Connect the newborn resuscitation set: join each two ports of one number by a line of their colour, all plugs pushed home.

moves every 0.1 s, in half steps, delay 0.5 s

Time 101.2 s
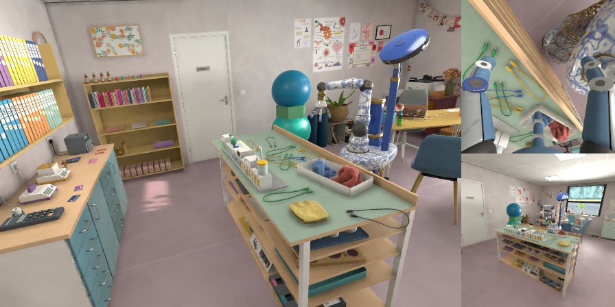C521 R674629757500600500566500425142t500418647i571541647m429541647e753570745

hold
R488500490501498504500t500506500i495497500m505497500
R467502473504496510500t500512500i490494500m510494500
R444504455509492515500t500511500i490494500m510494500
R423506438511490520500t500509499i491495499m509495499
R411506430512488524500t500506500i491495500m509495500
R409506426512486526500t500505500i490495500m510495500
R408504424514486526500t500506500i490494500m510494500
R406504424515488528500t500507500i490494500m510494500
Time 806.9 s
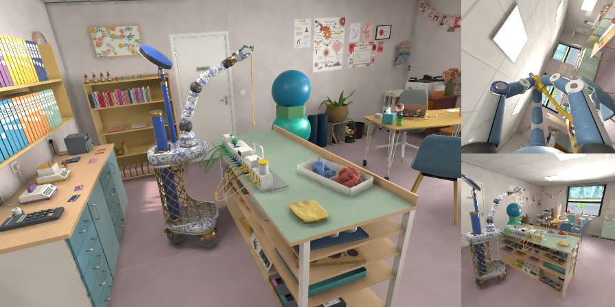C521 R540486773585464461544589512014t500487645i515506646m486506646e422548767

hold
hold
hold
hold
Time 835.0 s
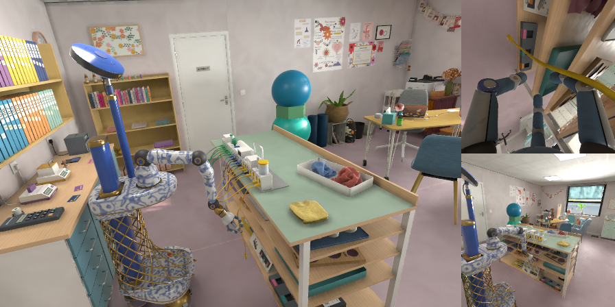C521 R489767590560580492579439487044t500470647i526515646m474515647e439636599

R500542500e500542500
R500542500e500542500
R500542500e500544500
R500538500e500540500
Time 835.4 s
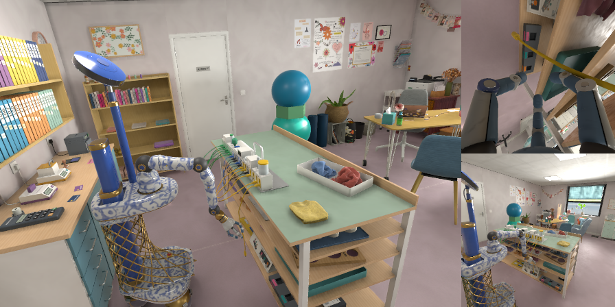C521 R489777590560580492579439487044t500470647i526515646m474515647e438647599

R500534500e500534500
R500536500e500536500
R500536500e500538500
R500532500e500534500
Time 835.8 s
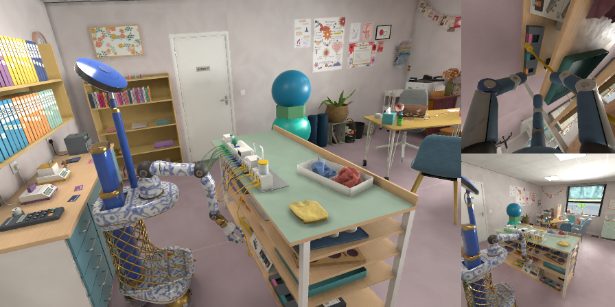C521 R489786590560580492579439487044t500470647i526515646m474515647e438656599

R500530500e500532500
R500530500e500530500
R500532500e500532500
R500532500e500532500
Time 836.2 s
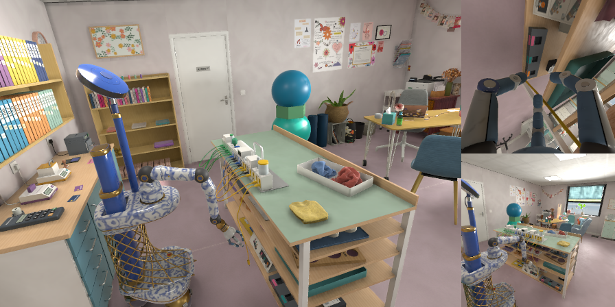C521 R489796590560580492579439487044t500470647i526515646m474515647e438665599

R500526500e502526502
R500516500
Re500504500
R500500500e500500500
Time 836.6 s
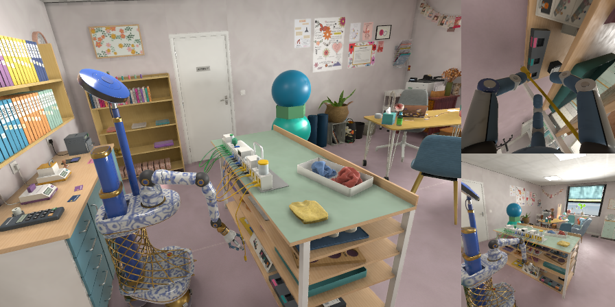C521 R490802590560580492579439487044t500470647i526515646m474515647e438672599

hold
hold
hold
hold
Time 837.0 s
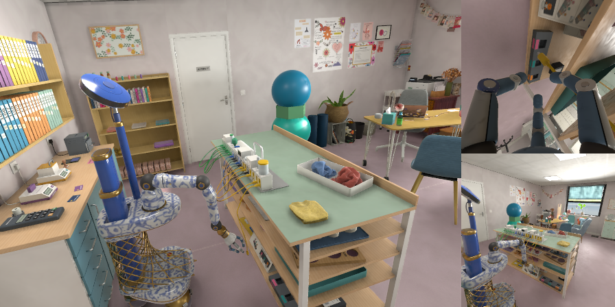C521 R490807590560580492578439487044t500470647i526515646m474515647e439677599

hold
hold
hold
hold
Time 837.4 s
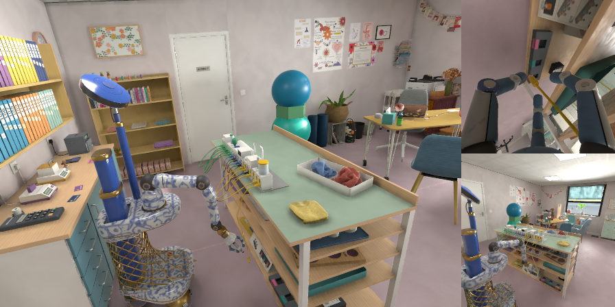C521 R490807590560580492579439487044t500470647i526515646m474515647e439677599

hold
R502504475495500497500
R506508450491500495500
R510512436487500494500
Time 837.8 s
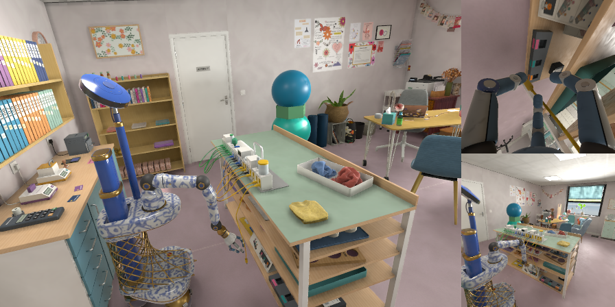C521 R490807590560580492579439487044t500470647i526515646m474515647e439677599

R513516433487500494500
R518524452491500495500
R522528476
R515518493
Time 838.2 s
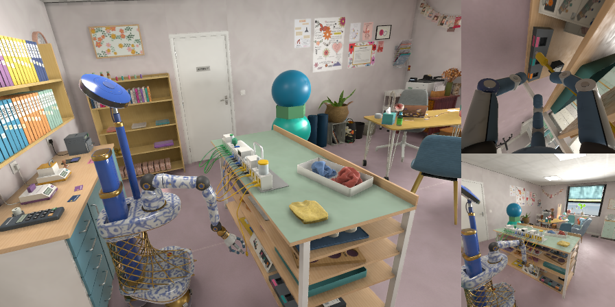C521 R490808586561579491578438489044t500470647i526515646m474515647e438678598

hold
hold
hold
hold
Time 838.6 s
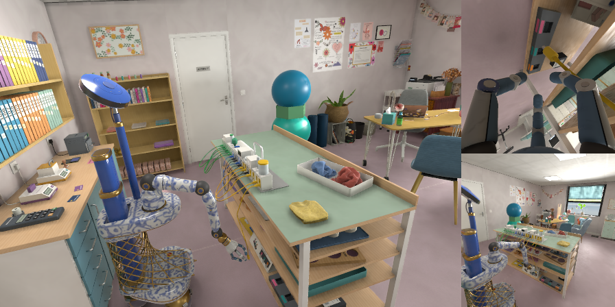C521 R493813574564576485576435493044t500470647i526515646m474515647e437685595

hold
R502498500
hold
hold
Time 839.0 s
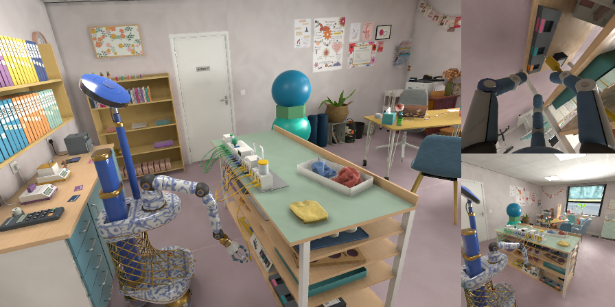C521 R495814574564575485576435493044t500470647i526515646m474515647e437688594

hold
hold
R480492499
R457482495
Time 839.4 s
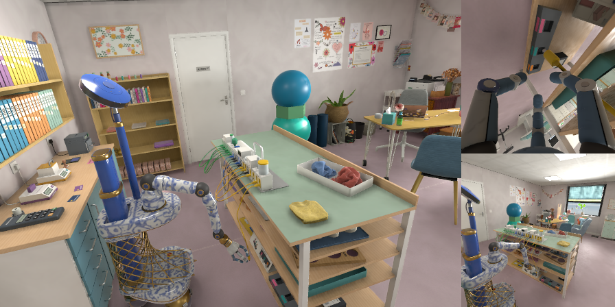C521 R495814574564575484576435493044t500470647i526515646m474515647e437688594

R438476492
R430472491
R438476492
R456482493
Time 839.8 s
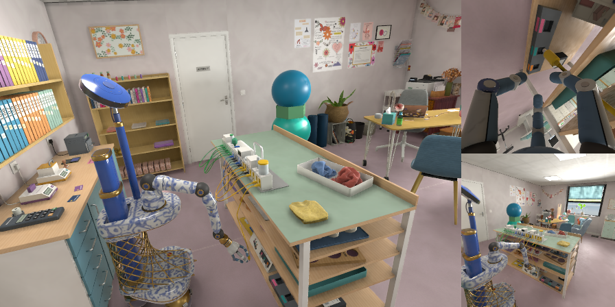C521 R495814574564575484576435493044t500470647i526515646m474515647e437688594

R477490496
hold
hold
hold
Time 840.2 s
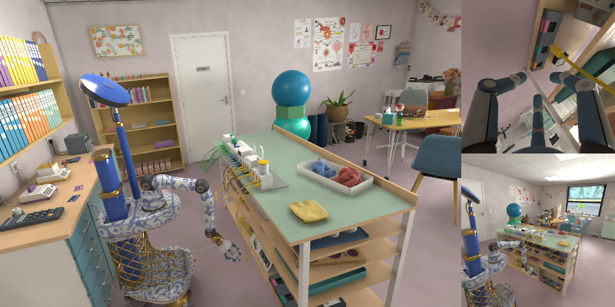C521 R481808573564575485575435494044t500470647i526515646m474515647e438681593

hold
hold
hold
hold
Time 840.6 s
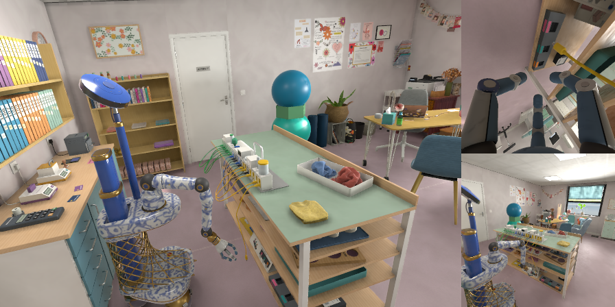C521 R476806572564575485575435494044t500470647i526515646m474515647e438678592

hold
hold
hold
hold
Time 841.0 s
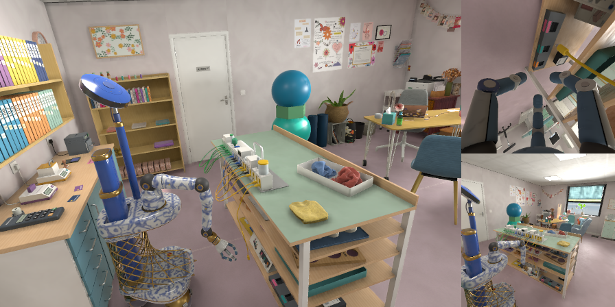C521 R477806572564575485575435494044t500470647i526515646m474515647e438678592

hold
hold
hold
R511496508500486500500
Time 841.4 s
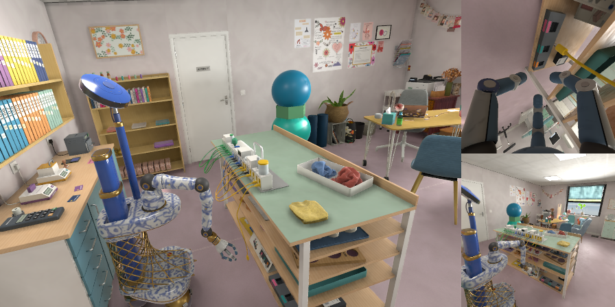C521 R477806572564575485576435494044t500470647i526515646m474515647e438678592

R523490518500470500500
R534486525502458500500
R541482530504452499500
R534484525502458502500
R523488518502468502500
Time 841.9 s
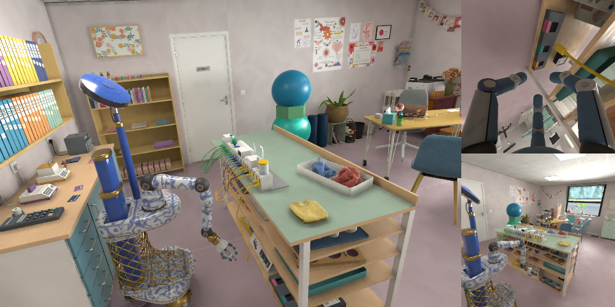C521 R477806572564575485576435494044t500470647i526515646m474515647e438678592

R514494510502482500500
hold
hold
hold
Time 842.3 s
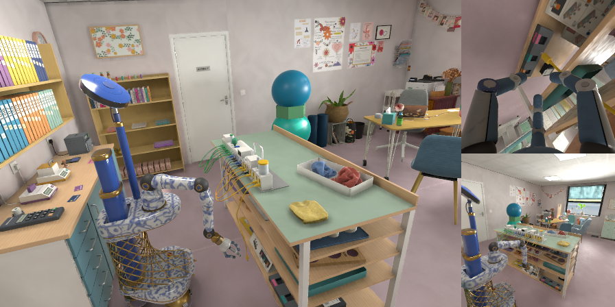C521 R483804577566575501575434511044t500470647i526515646m474515647e438676588

R511514502501500504500
R521532507501500508500
R528542510502500510500
R530544511502500510500
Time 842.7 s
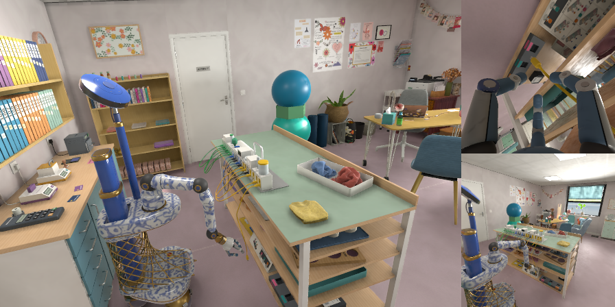C521 R487802580564575515571434525044t500470647i526515646m474515647e437675585

R528540510
R521530507
R511514504
hold
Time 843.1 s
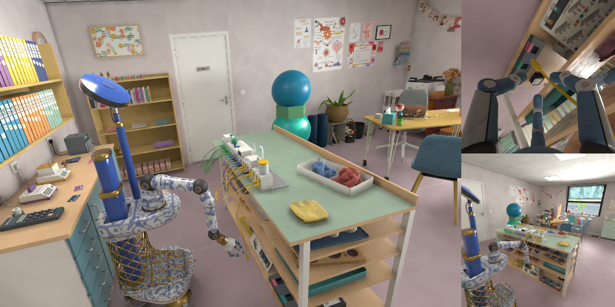C521 R490805581562577515573436524044t500470647i526515646m474515647e437678584

R502500500
hold
hold
R507514505499500492500t500503500i498499500m502499500
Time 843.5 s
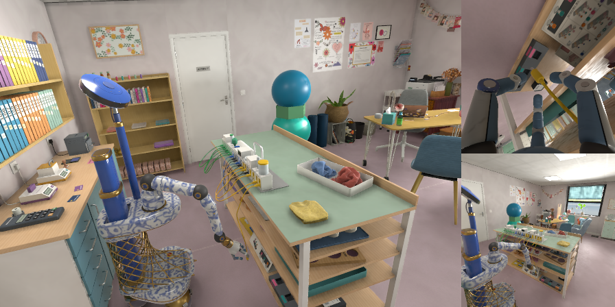C521 R496814583559579516576439524044t500470647i526515646m474515647e436687584

R515528508498500486500t500508500i493496500m507496500
R511522506498500490500t500512500i490494500m510494500
Rt500512500i490494500m511494500
Rt500512500i490494500m511494500
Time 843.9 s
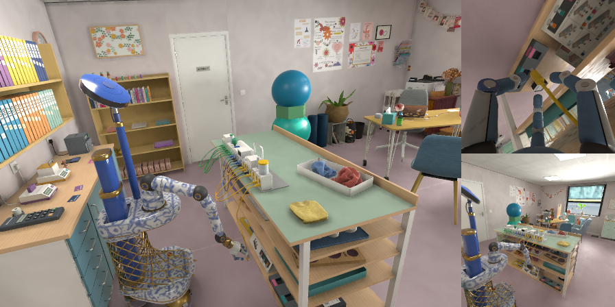C521 R496815583559579516576439524044t500470647i526515646m474515647e436688584

Rt500505500i494496500m505497500
Rt500501499i499499499m502499499
Rt500509494i486493491m514492491
Rt500518489i476487483m525487483
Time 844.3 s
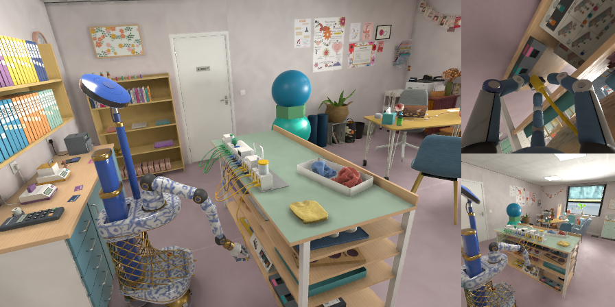C521 R498819584564576515572435524031t500478647i521512647m479512647e434694586

Rt500524485i469484477m531483476
Ri469484476m532484475
hold
Ri469483476
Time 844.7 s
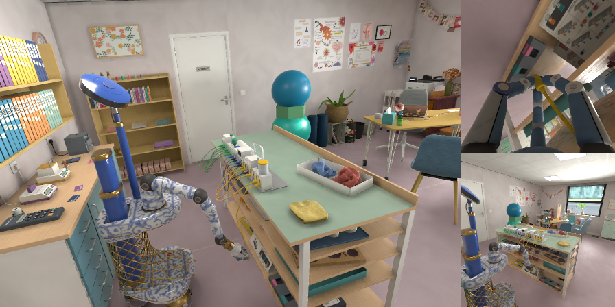C521 R498819584564575515572434524016t500486647i515508648m485508648e434694586

R500496500
R500474500
R499446496502502500500
R501420482511516504500
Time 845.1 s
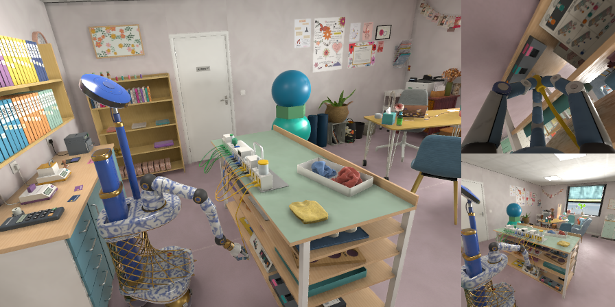C521 R498819584564575515572435524011t500489645i513507645m487506646e434694586

R500404465522530509500
R500396451533542513500m532485474
R498398441539552516500
R499398435541554516500
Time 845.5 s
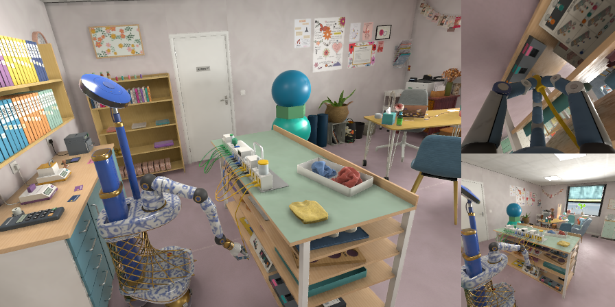C521 R498816584564575515572435524011t500489645i513507645m487506646e435692586

R499396435541554516500i468484475m532486475
R498394438543554513500
R498390441542554511500
R497386448540552508500
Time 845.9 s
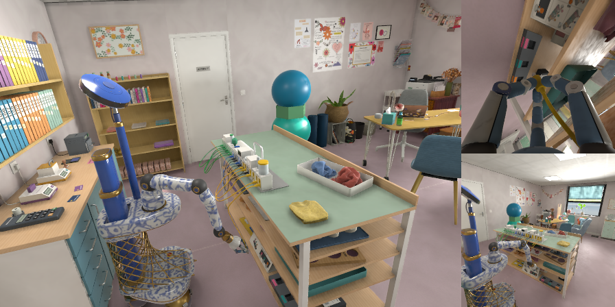C521 R498800579563576513576436506011t500489645i514507645m487506646e436671577

R495382456539550504500
R493380471539548502500
R491378485539548502500
R492378501536546500500
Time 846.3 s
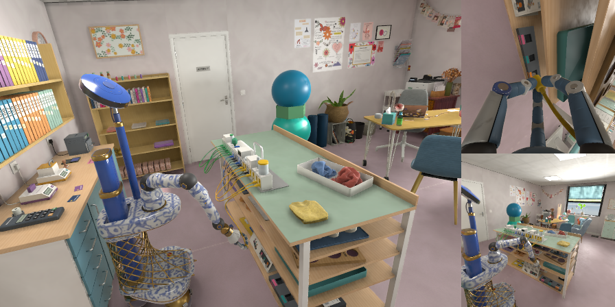C521 R498774564559579512573453451011t500489645i514507645m488506645e424652557

R490378514536544500500i467485475m533486475
R490380526536542498500
R489384534536542498500
R488386540536540496500
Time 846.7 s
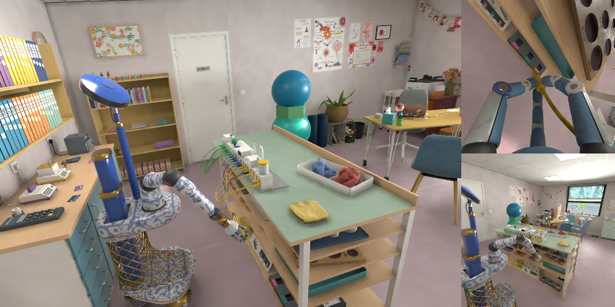C521 R497748555561578512549475417011t500489645i514507645m488506645e408637544

R489386544536540496500
R492388550538538496500
R496394560537536494500
R502404571535536492500
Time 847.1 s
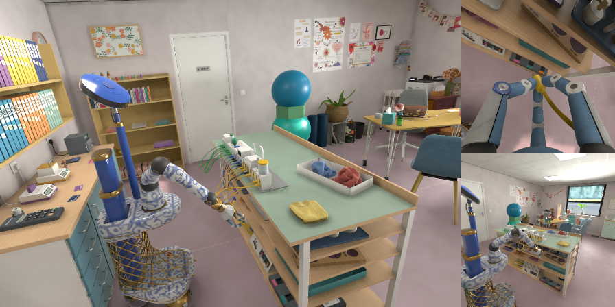C521 R495721558565575512518500402011t500489645i514507645m488506646e395619547

R508418586537536492500
R519442600541534489500
R528466607543530489500
R533486612548528486500t500520487i466485474m533486474e531506527
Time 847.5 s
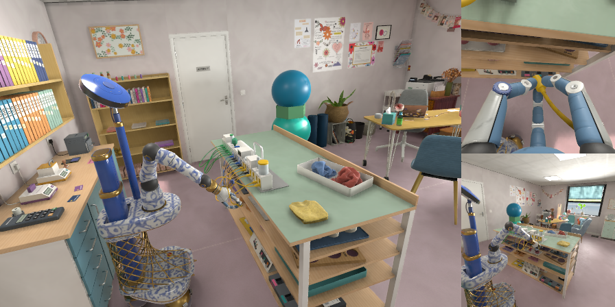C521 R492697568570570511488527404011t500490645i514507645m488507646e384604558

R536500610552526481500e545520503
R538516597546520482500e562534484
R537530579537516488500t500522486i469483476m531483476e575544475
R532540549519508493500e567544477
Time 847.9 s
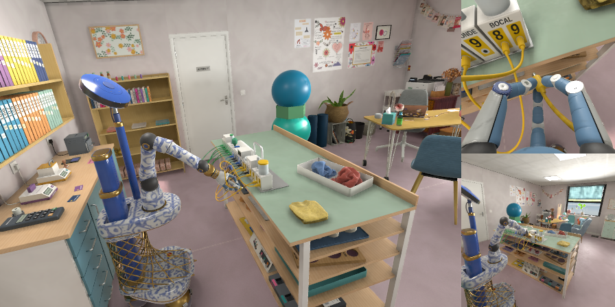C521 R493680583576564509468550419011t500490645i514507645m488507646e379594574

R524540522506502497500
R513526506
hold
hold
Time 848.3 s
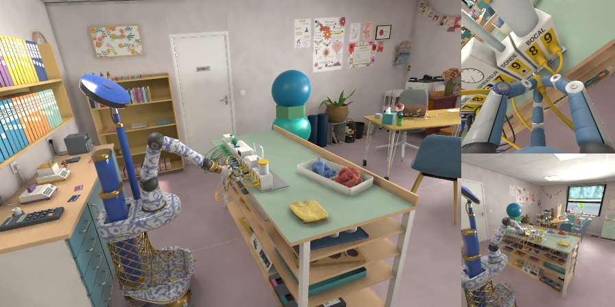C521 R502679609586550514461580454011t500490644i514507645m488507645e389598577

hold
hold
hold
R509498505502498498500
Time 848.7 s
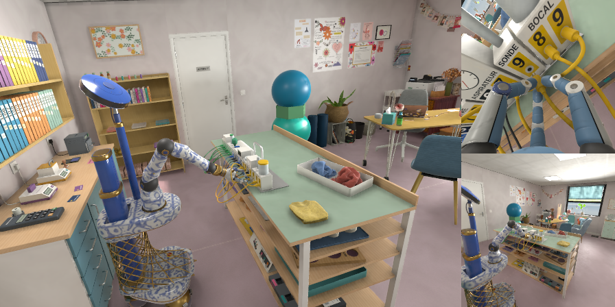C521 R507686615588546514462585463010t500490645i514507645m488506645e400605573

R517496507
R517498505506498499500
R513498506512498502500
R514498502521500505500
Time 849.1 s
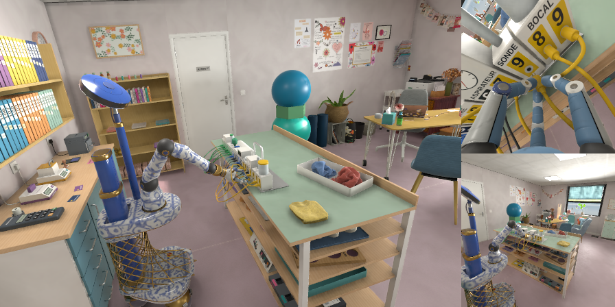C521 R507686615588546515462585463010t500490645i514507645m488506645e400605573

R512498502526500508500
R512498500528498510500
R512500502532498509500
R514500500543500513500
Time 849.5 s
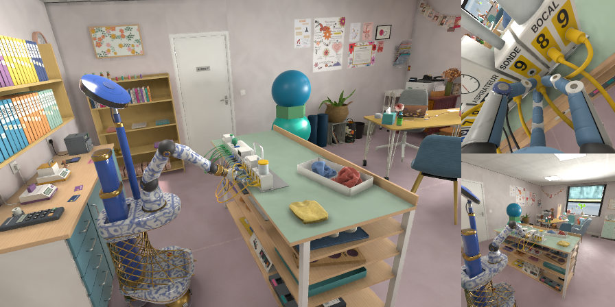C521 R510685617588544517463586464010t500490645i514507645m488506645e401607572

R514500500554500518500
R514500500551500514500
R514502502536498508500
R513502506491498495500
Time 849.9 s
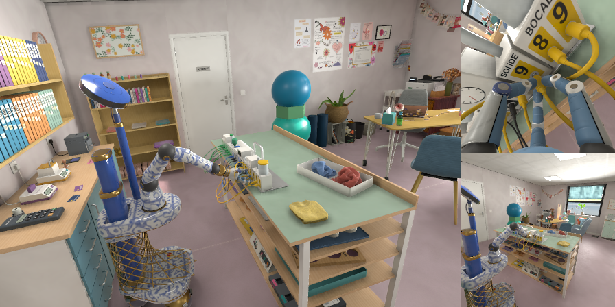C521 R512685617586545525459589480010t500490644i514507645m488507645e402611566

R510502513448500482500
R509504515431500475500
R508504513429500475500
R508502511438500478500
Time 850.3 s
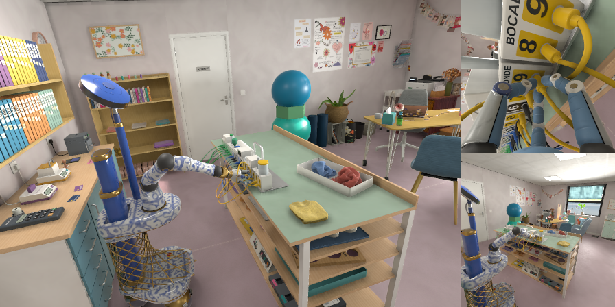C521 R514684617581543540449586510010t500490644i515506645m489508645e403622552

R510500509455500485500
R511502504502500500500
R512502500549500514500
R512500496571498523500
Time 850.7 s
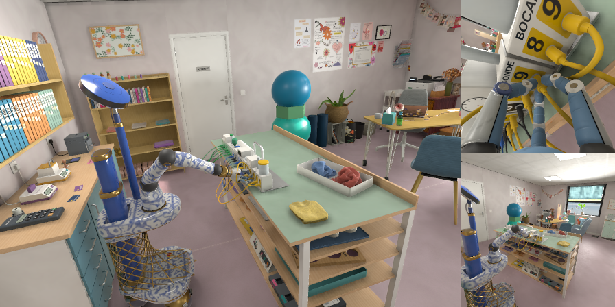C521 R514684617585545529457589487010t500491644i515505645m489509645e404614562

R511500494573498522500
R512502496559498517500
R510502498538498510500
R508504501495500497500
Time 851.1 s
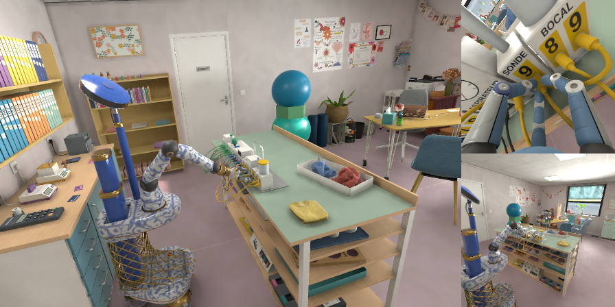C521 R514685618589542515466585461010t500491644i515506645m489509646e405610573

R507504505459500486500
R507502505457500485500
R507502503472500488500
R506502501485500494500e505484528
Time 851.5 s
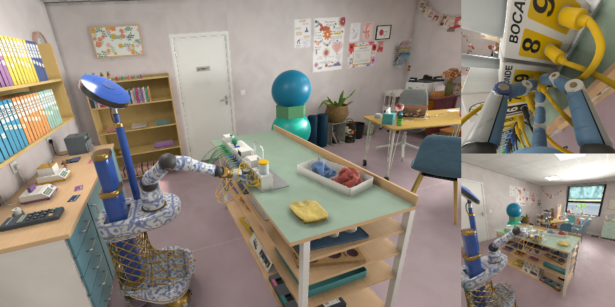C521 R515684618582542538452587508010t500492644i516502644m491511645e405622553

hold
R508500499
hold
hold
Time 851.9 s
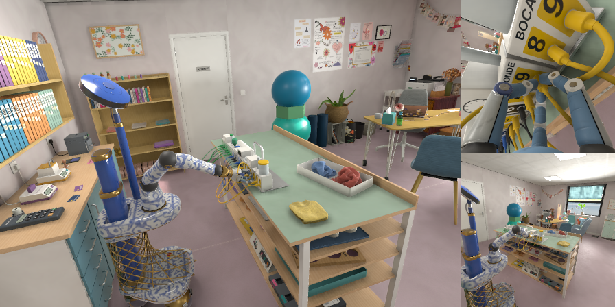C521 R515684618584543533456590496010t500492643i516501644m491512645e405617559

hold
hold
hold
hold
